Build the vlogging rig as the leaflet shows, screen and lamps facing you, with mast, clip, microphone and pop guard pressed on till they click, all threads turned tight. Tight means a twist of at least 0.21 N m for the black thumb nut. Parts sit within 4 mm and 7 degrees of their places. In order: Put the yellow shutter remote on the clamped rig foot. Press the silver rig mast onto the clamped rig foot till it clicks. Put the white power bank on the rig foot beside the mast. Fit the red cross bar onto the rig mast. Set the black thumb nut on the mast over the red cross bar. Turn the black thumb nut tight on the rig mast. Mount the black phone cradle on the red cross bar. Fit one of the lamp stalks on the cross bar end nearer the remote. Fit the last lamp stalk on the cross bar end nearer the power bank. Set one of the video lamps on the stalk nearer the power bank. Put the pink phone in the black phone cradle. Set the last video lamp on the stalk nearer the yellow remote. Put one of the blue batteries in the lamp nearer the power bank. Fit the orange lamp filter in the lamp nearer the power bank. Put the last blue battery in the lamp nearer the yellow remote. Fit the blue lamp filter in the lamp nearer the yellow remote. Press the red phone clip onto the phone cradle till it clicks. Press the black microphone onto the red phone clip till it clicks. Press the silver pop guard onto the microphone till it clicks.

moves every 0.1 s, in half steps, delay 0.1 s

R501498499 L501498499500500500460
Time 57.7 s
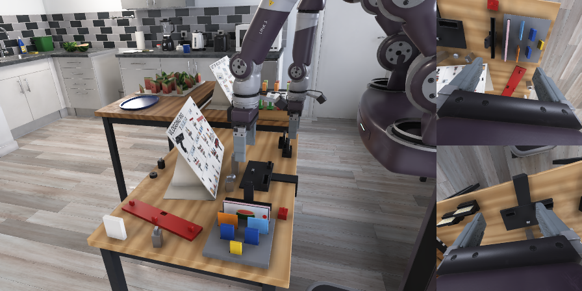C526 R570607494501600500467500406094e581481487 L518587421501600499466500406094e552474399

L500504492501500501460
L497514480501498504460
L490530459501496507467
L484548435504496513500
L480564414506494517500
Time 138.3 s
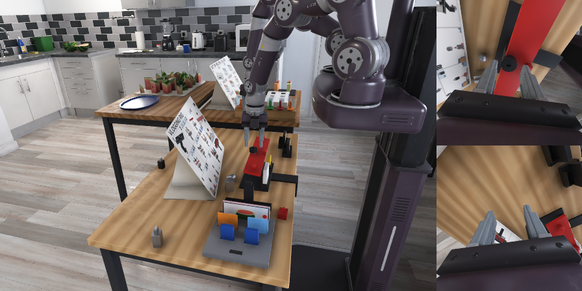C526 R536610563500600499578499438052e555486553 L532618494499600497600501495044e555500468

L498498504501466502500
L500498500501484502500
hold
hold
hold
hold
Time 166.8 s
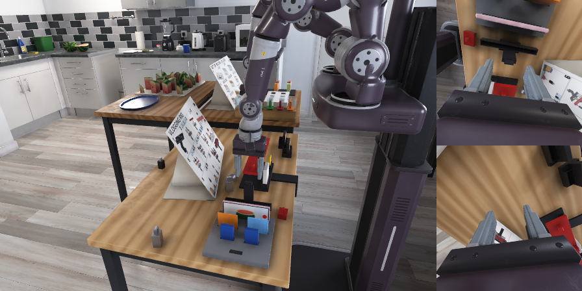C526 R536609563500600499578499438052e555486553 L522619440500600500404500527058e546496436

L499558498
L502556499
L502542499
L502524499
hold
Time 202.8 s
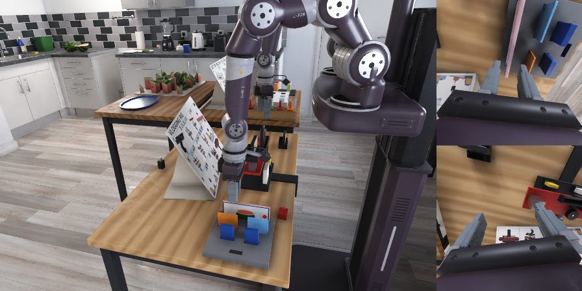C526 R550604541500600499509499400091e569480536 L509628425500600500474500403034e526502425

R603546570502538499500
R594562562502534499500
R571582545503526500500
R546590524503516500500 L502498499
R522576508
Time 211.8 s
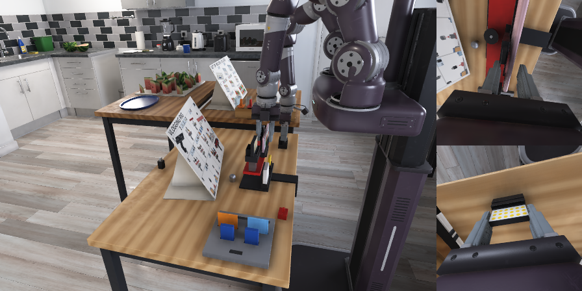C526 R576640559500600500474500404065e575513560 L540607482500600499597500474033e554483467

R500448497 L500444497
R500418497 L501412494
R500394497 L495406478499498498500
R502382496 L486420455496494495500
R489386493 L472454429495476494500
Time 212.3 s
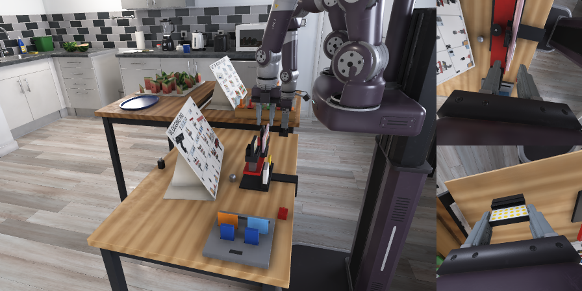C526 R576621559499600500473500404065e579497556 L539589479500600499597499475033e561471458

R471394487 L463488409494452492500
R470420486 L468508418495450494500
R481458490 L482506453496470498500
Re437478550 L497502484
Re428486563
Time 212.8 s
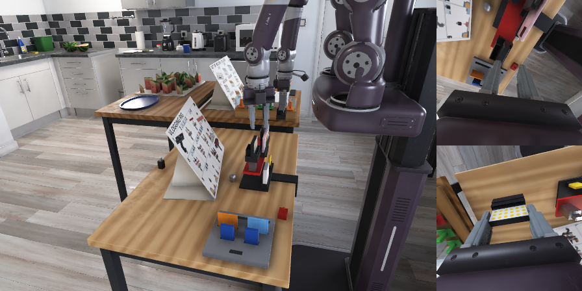C526 R571601556500600500473500404065e584476546 L532586463506600496600495504033e558468448

Re452488540
Re454488538
Re455488537
Re454488536 L500498497500500500506
R485490492 L493506480499488498500
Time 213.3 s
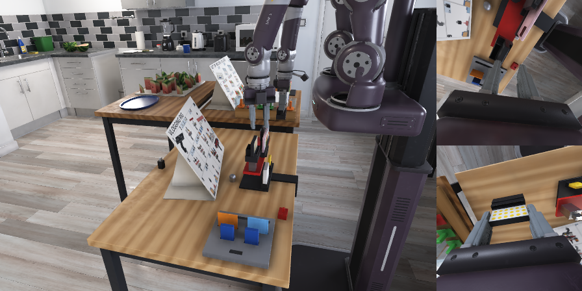C526 R571601557500600500474500404065e584476546 L533586463505600496600495504033e558468448

R461480481 L480516451499470498500
R440472472 L472526432499458498500
R436474467 L470526426499456498500
R442482465 L472524432499458498500
R448490465 L476522440497460500500
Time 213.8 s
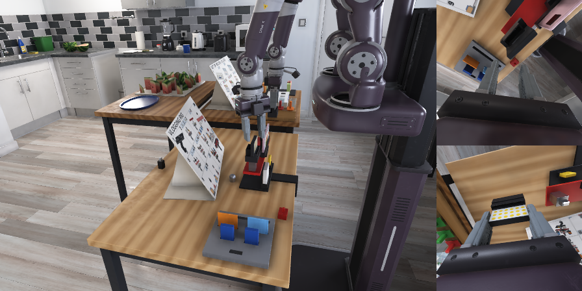C526 R559597551500600501473501404065e581474540 L526591449509600497594493533039e551471442

R449492467 L478520443496462501500
R450488453 L474524431497456503500
R454484423 L460534408498442504500
R468484402498498501500 L452542389498430504500
R488488398 L448548382497426505500
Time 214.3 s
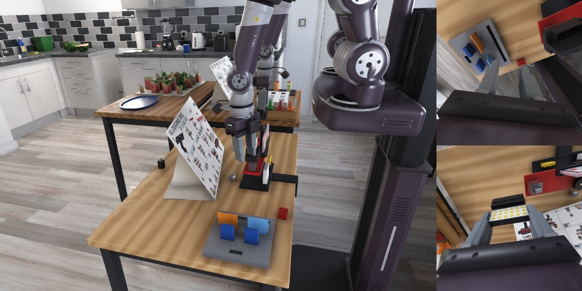C526 R546594538500600501474501404065e575474531 L517599431509600500571494570039e541477431

R503498417 L450554388495432507500
R509510448 L454568398495440509500
R505516478 L462582417495456509500
R502510493 L474594444495478509500
L486590467496494508500
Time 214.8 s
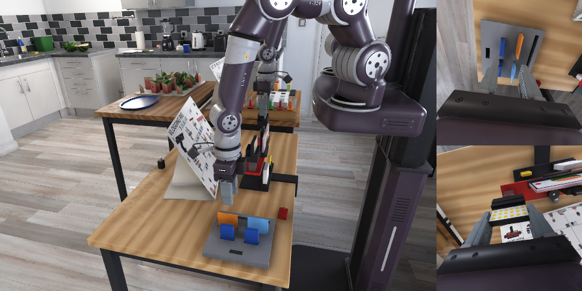C526 R545595523500600500474500403065e574474522 L505618405504600501527498596039e530493412

L497564487
L500536497
L501514502497500503500
L501502502
hold
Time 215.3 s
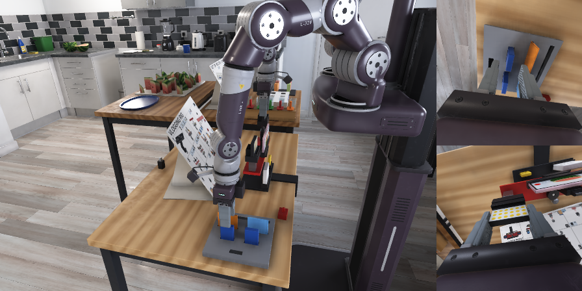C526 R545595522500600500474500403065e573474522 L504630402501600500526500597039e525507408

hold
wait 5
L503498503
hold
hold
L501496502
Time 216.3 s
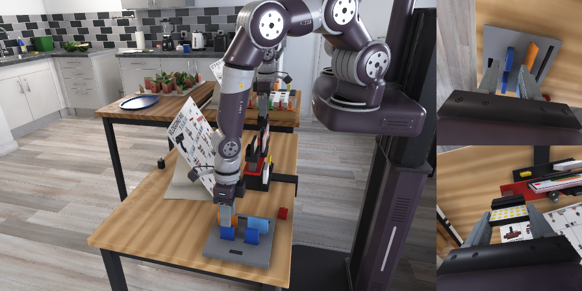C526 R545596523500600500474500403065e573474522 L504630402500600500526500596039e525507409

hold
hold
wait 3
R504502502499502498500
R504506502499502496500
R503508503
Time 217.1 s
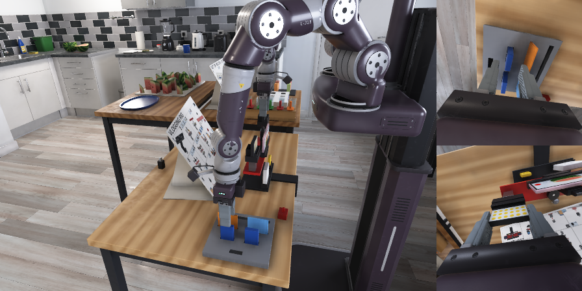C526 R546596523501600500473500404065e573474522 L504630402500600500526500596039e525506409

R501508502
R503508500
R503508500
R501508502
R501508502
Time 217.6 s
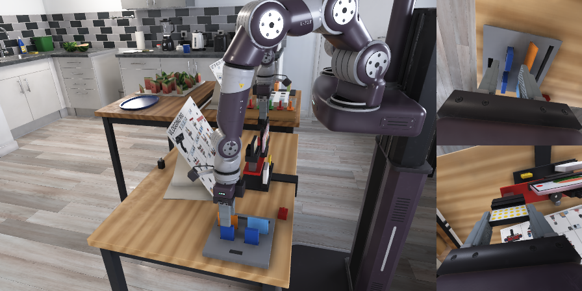C526 R546599523502600500473500404065e571476522 L504630403500600500526500596039e525506409

R503508500
R503508500
R503508500
R501508502
R501508502
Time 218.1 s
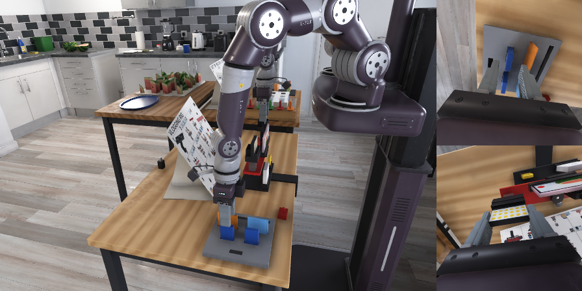C526 R546601523502600500473500404065e569478522 L504630403500600500526500596039e525506409

R503508500
R503506500
hold
hold
hold
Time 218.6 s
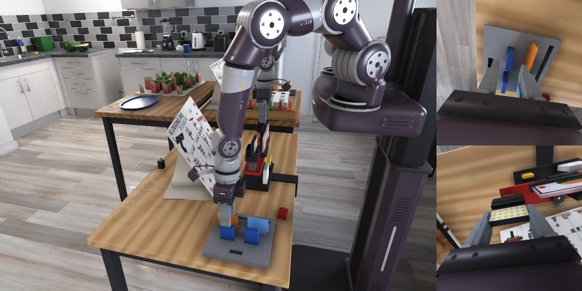C526 R546603523501600500473500404065e568479522 L504630402500600500526500596039e525506409

R501498502500500500500
hold
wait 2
R503498500500500500512
R503500500
hold
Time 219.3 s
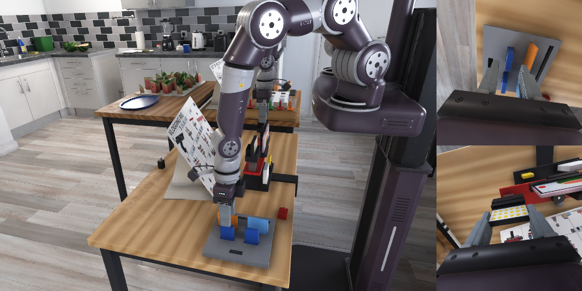C526 R545602523502600500473500404073e568479522 L504630403500600500526500596039e525506409

R501492502 L503508500
R504478502 L503524500502500499500
R504450502 L501534502
R503420500 L500536500500500497500
R507410515 L503524500
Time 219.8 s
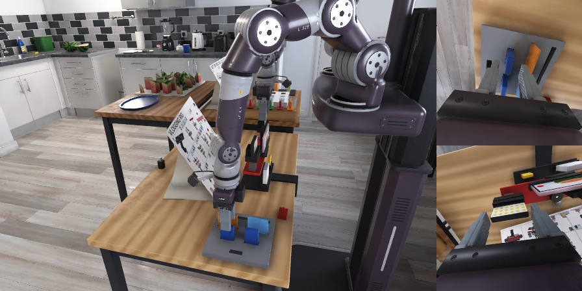C526 R546598523501600500473500404077e572476522 L504635403501600500526499596039e524511408

R512416537499498498500 L503508500498500501462
R519442570499496498500
R526472603500494500466
R530500621503492500500
R533518626503492500500
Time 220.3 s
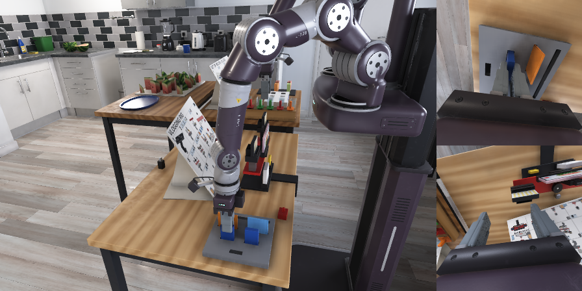C526 R549580536501600499476499403063e586465527 L504638402502600500526500596011e523514408

R531528625503492500500
R531532625503492500500
R533532624503492500500
R534534625503494500500
R533532618503494500500
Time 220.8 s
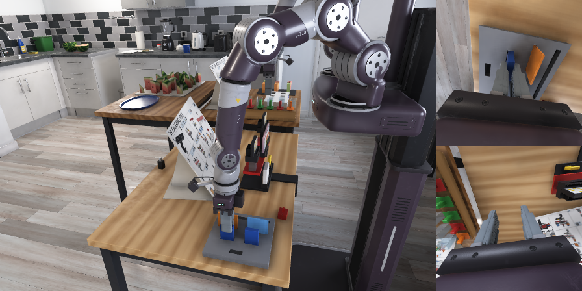C526 R556587567500600499483499401043e584470545 L504638402502600500526500597011e523514408

R530530608503494500500
R524524584503494500500
R517516558
R511508532
hold
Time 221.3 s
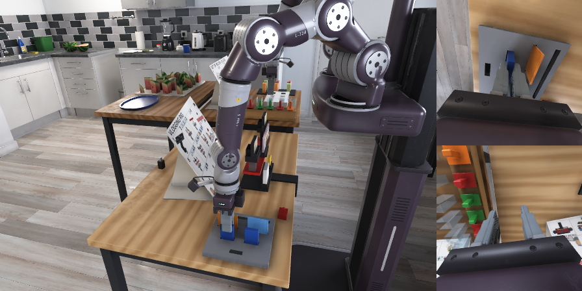C526 R563594592499600498488498401043e585479561 L504638403502600499526500597011e523514408

hold
hold
hold
L500496500
L500484500
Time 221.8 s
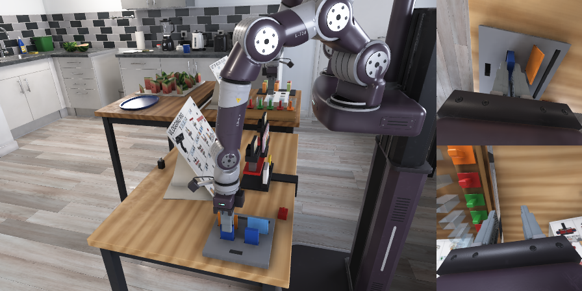C526 R563595593500600499488499401043e585479562 L504638402502600500526500596011e523514408

R503498500500498500500 L501464502
L501432510502506499500
L498406525502516499500
L491400555502536499500
L484406584502554499500
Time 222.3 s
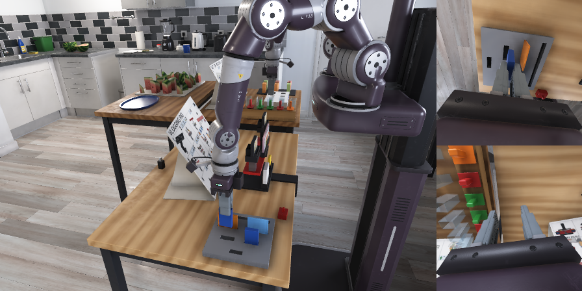C526 R563594593500600499489499401043e585479562 L503622406502600500534500594011e526502411

L481416602502566499500
L486424611502574499500
L500426612504578499500
R502498499 L517426611504578499500
L540426604502578499500
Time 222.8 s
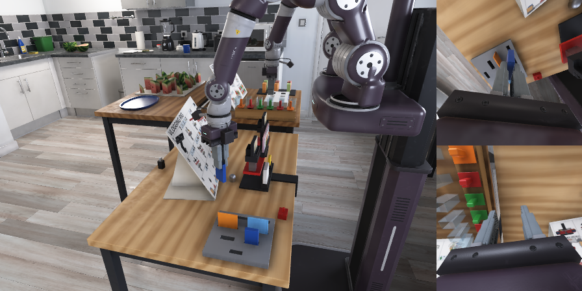C526 R563595593500600499489499401043e585479562 L501601433501600499583499556011e533485430

L558426598502578499500
L572430589502576499500
L578440581502572499500
L572466568502562499500
L558494553502548499500
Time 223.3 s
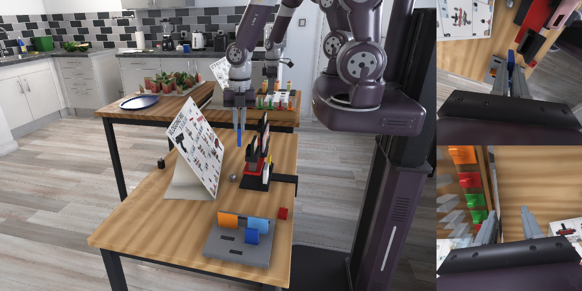C526 R563595594500600499489499401043e585479562 L517584457500600498600500492011e551470442

L534518531500528497500
L516528513500514497500
L505520503
L503506500
hold
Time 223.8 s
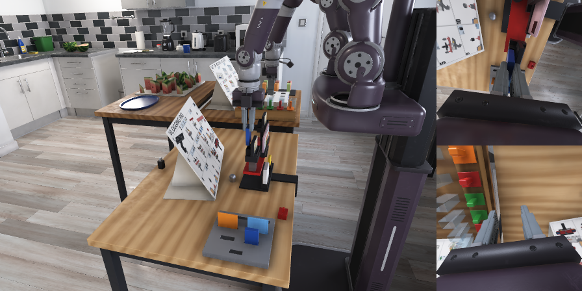C526 R563595594500600499489499401043e585479562 L523588463501600498596498474011e553470447

hold
hold
hold
L501500494
hold
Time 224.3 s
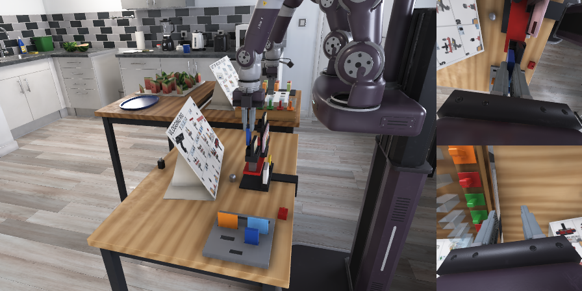C526 R563595594500600499489499401043e585479562 L524588463501600498596498474011e553471448

hold
hold
L503498497501502502500
L506500495503502503500
L508502494501502504500
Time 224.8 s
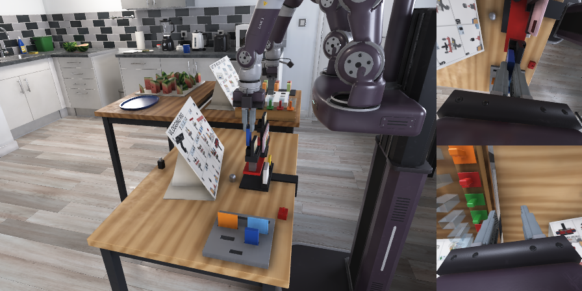C526 R563595594500600499489499401043e585479562 L524589463501600499596499473011e553471447

L506506495
L505508496500502500500
L503510497
L502510499
L502510499
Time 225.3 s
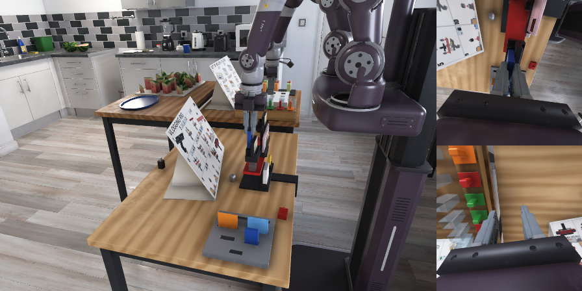C526 R563595594500600499489499401043e585479562 L525591462499600499596500472011e553471447

L500510497
L502510496
L503510497
L502510499
L502510499
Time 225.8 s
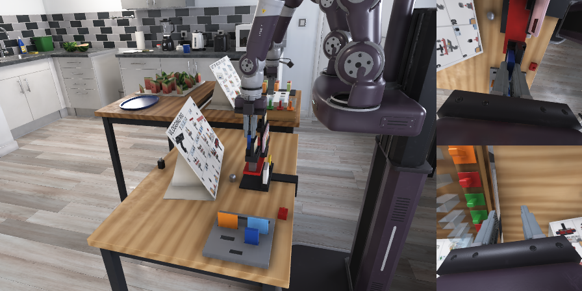C526 R563595594500600499489499401043e585479562 L525594462499600499596500472011e551473448

L502510499
L503508497
hold
hold
L502498499
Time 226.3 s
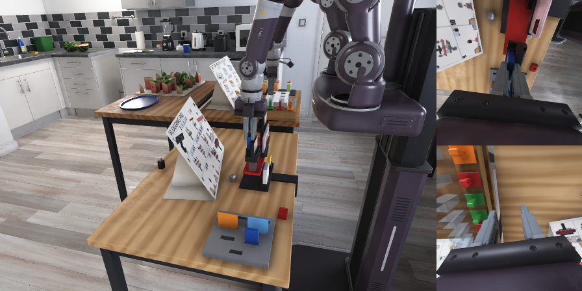C526 R563595594500600499489499401043e585479562 L525596462499600499596501472011e550475449

hold
hold
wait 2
L502500496500500500525
hold
hold
